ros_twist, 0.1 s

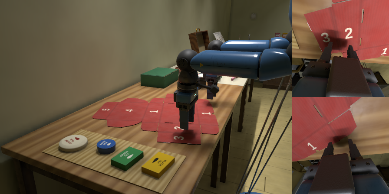R 361 -177 47, 1 7 -100, 0 -100 -7, 50. L 363 170 46, 0 -7 -100, 0 -100 7, 50. Base. Camera 119 913 396, 46 -83 -31, -88 -48 -2

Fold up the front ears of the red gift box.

right_twist: {linear: {x: -0.021, y: 0.001, z: 0.003}, angular: {x: 0.00, y: 0.00, z: 0.00}}
right_gripper: {position: 0.050}
left_twist: {linear: {x: -0.019, y: -0.001, z: 0.002}, angular: {x: 0.00, y: 0.00, z: 0.00}}
left_gripper: {position: 0.050}
cmd_vel: {linear: {x: 0.003, y: 0.001}, angular: {z: 0.00}}
